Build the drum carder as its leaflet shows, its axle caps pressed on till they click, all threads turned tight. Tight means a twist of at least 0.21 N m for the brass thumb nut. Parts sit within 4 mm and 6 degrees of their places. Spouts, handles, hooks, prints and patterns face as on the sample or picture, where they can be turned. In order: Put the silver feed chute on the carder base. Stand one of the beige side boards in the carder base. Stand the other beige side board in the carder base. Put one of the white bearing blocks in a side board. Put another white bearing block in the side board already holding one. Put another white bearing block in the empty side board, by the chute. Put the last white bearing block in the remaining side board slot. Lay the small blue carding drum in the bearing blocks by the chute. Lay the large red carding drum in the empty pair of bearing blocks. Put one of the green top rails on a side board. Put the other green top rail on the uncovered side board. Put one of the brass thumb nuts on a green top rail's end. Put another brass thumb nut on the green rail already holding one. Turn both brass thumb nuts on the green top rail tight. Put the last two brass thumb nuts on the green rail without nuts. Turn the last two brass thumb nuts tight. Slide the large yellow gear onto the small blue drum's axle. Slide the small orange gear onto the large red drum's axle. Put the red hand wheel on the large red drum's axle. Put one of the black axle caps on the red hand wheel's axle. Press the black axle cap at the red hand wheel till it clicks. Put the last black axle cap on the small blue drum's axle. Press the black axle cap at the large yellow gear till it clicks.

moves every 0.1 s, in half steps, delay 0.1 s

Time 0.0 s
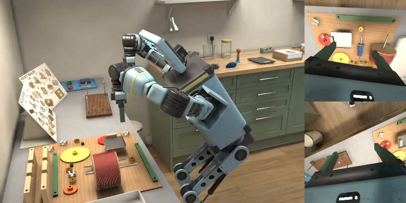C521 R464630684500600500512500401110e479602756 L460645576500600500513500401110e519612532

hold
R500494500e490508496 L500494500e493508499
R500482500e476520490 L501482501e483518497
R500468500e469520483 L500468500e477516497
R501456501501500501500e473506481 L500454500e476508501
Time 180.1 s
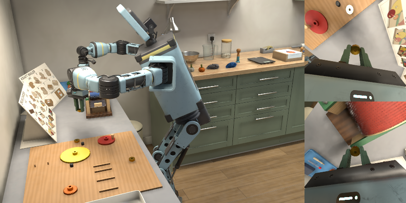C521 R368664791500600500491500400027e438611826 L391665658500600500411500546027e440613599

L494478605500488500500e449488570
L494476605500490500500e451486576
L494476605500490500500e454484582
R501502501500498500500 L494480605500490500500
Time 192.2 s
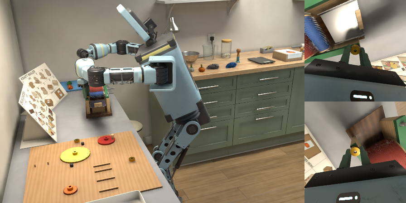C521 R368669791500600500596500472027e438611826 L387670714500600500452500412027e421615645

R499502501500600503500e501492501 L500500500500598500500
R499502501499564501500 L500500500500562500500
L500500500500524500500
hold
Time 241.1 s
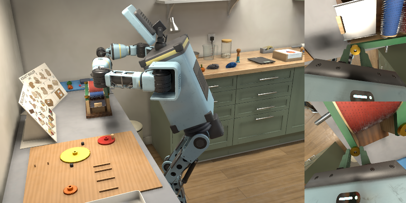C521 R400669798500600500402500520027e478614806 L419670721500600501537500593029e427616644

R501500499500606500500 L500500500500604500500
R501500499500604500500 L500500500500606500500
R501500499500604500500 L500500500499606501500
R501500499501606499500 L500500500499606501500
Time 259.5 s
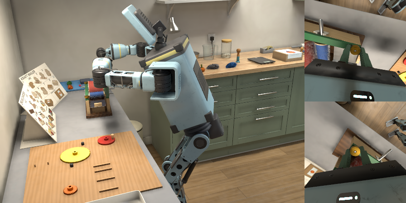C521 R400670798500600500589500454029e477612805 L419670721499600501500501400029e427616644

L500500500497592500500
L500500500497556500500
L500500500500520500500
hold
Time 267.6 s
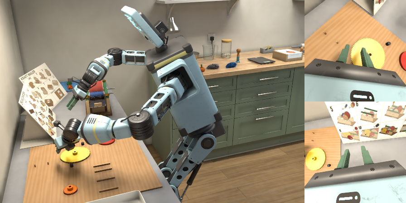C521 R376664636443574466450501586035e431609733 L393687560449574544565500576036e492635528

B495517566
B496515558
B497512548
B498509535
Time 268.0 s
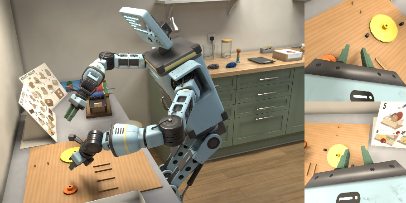C521 R386664605449574457436501577035e423609707 L415687532443574535552500586036e520635517

B498505520
hold
hold
hold
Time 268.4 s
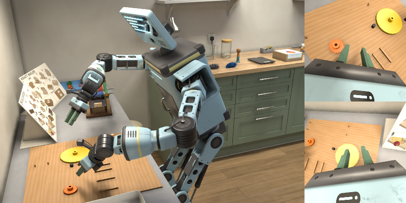C521 R387664601450574456435501576035e422609702 L418687529442574533550500587036e526635515

hold
hold
hold
hold
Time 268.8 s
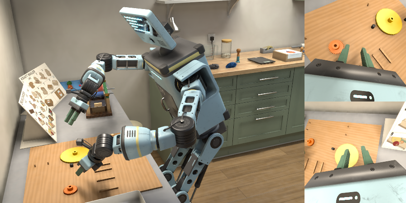C521 R387664602450574456435501576035e422609702 L418687529442574533550500587036e526635515

hold
R509522477500490500500 L482494479
R520544452501478499500 L462490456
R529564435501468499500 L451498445
R529570432500464500500 L451512445
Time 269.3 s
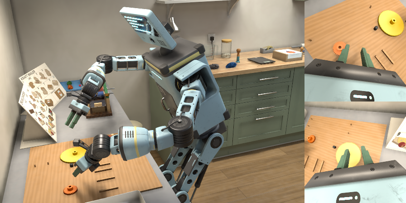C521 R391672593457575449425501566035e423615696 L411686521442574533550500587036e518636518

R527578442500464500500 L468524462
R521576456499468501500e512544469 L485528482
R513564476499478501500e509534480 L496524493
R506544489499488501500 L499510499
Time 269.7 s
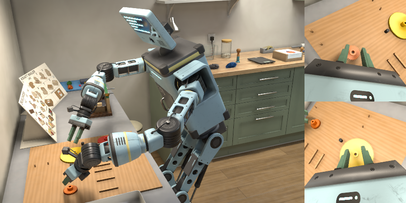C521 R396687583469574441412501548035e425624689 L407691516442574533550500587036e511639521

R501526499
R500510500
hold
R500500500
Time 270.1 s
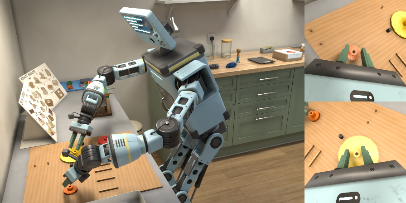C521 R396691583470574440411501546035e426626689 L407692516442574533550500587036e511639521

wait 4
R499500501
hold
hold
hold
R500512500 L500514500
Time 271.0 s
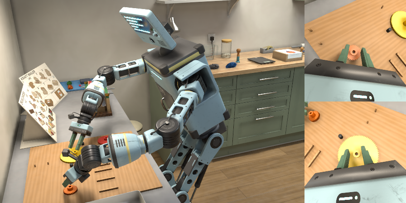C521 R396691583470574440411501546035e426626689 L407692516442574533550500587036e511639521

R499526501 L497526500
R501532501 L499532501
R500528500 L499526501
R500516500 L500516500
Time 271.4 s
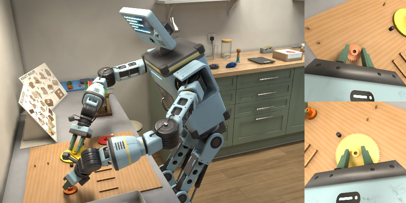C521 R396696583470574440411501546035e427630688 L407697516442575533550500587036e510642523

R500506500 L500506500
hold
hold
R500500500500498500464 L500500500500500500464
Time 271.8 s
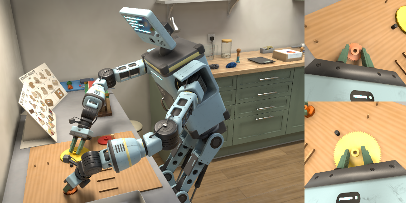C521 R396697583470574440411501546035e427630688 L407698516442574533550500587035e510642523

hold
R500500500500500500500
hold
R500498500 L500498500
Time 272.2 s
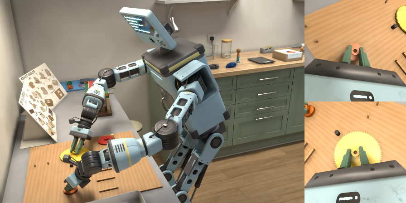C521 R396697583470574440411501546023e427630688 L407698516442574533550500587022e510642523

R500484500 L500486500
R500468500500498500500 L500472500
R504452499500492503500 L500462500
R510442499501486507500e491458511 L500454500
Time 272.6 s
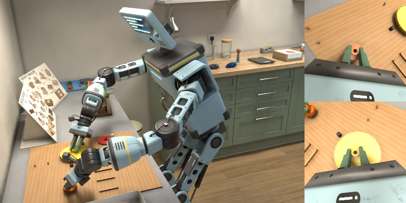C521 R396692583471574439410500543023e426627690 L407693516442574533550500587021e511640522

R523434497503476511500e490448513 L500434500
R535428496506468514500 L500412500
R547428496504466516500 L501402499
R551428495503466517500 L501400501
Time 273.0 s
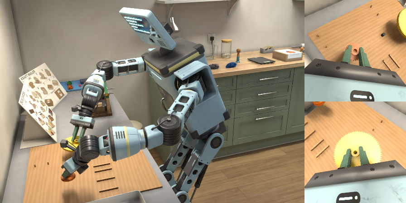C521 R403677583477573436403490524023e424616693 L406676516442574533550500587021e512633519

R554432495503466517500 L501402501
R555432493503466517500 L500402500
R555432493500466517500e501456510 L500402500
R557434492500466517500e504454507 L500408500
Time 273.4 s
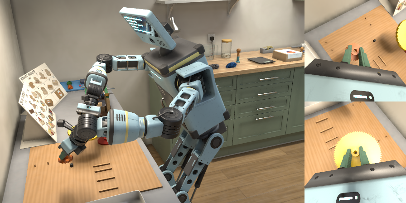C521 R415662582484571432403477499023e424607695 L406655516442574533550500587021e512624518

R557434492498466518500e506454506 L499424501
R558434493498466518500e506460506 L499446501
R557434495498468518500 L500472500
R554434495497468520500
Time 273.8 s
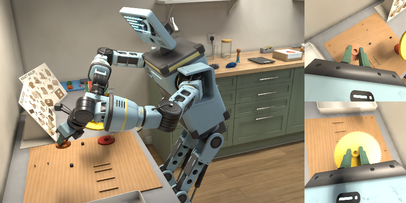C521 R427648580492569428410463476023e425598697 L406643516442574533550500587021e510619518

R548442495497470517500
R540452495498472518500
R523472497501460538500
R508490500502444562500
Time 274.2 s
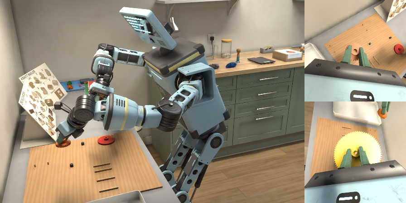C521 R435638579497567426434443451023e426593697 L406643516442574533550500587021e510619518

R500500500504436572500e503488500
R497500500504434572500
R499498499504434572500 L500498500
R500498500505434574500
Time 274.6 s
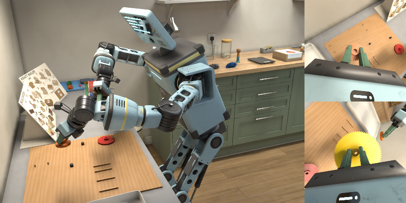C521 R435638579497566425491425434023e427591697 L406643516442574533550500587021e510619518

R500498500504434575500e504488499
R500500500504434575500
R500500500505434574500
R500500500505434574500
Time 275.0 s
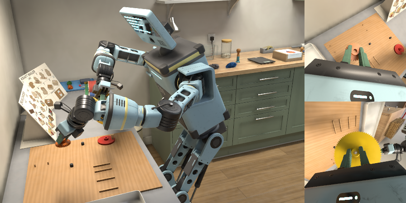C521 R435638579497567425560442445023e427590697 L406643516442574533550500587021e510619518

R500498500502434574500
R500498500502432574500
R500498500505434574500
R500498500504438569500
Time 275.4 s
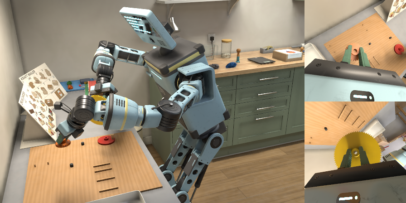C521 R435638579497566425598488485023e427590697 L406643516442574533550500587021e510619518

R500498500503462545500e503492500
R500500500501486516500
hold
R500500500
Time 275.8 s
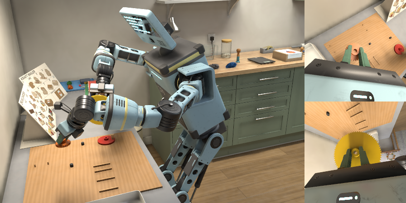C521 R435638579497567425600507503023e428589696 L406643516442574533550500587021e510619518

hold
R500498500499500501500 B500500496
B500499488
B501499479
B501499471
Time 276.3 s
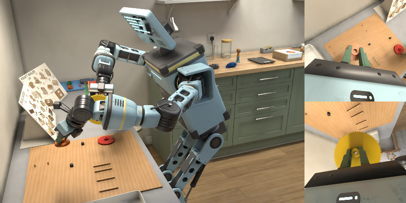C521 R433638582495566425600508501023e429589700 L403643519443574534552500586021e506619519

R499500501 B501498463
B501498455
B502498448
B502497442
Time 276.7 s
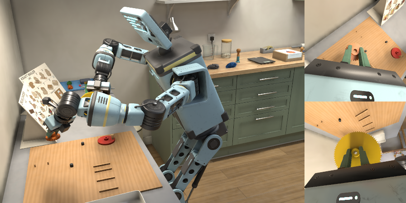C521 R423638598485566427599508487023e434589715 L384643540448574542563500578021e487619525

B502496436
B502496431
B502497426
B502497422
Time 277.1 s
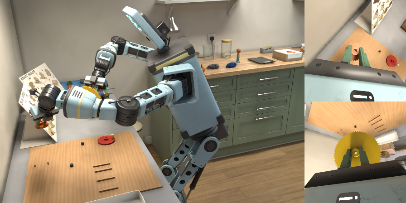C521 R411638624470566431594508467023e447589736 L362643575458574552577500563021e460619540

B502496419
B503496418
B503496417
B502496416
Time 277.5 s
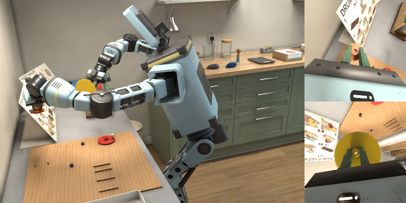C521 R406638653456566439585508448023e467589757 L347643615470574560589500545021e432619564

B502496417
B502496419
B503496421
B503496424
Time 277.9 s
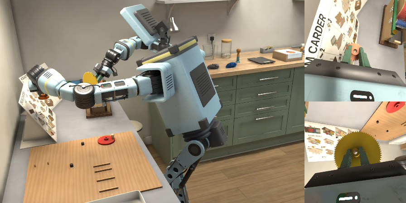C521 R407638686443566452569508428023e492589773 L341643665485574565598500522021e411619594

B502496428
B502497434
B502497439
B501497446
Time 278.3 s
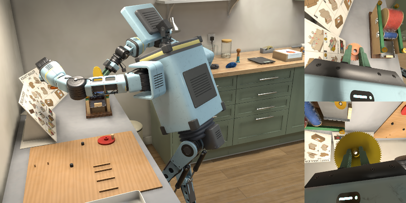C521 R415638717433566466551508414023e514589781 L346643711501574567600500499021e399619622

B501498452
B501498460
B501499468
B501499476
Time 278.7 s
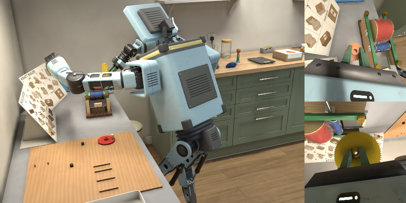C521 R422638732430566474541508409023e529589784 L353643734508574566599500488021e395619640

B501499484
B500499493
hold
hold
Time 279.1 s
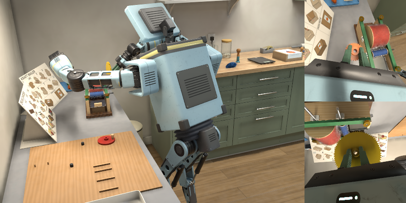C521 R425638736429566477537508408023e533589784 L356643741511574566599500484021e394619644

hold
hold
hold
hold
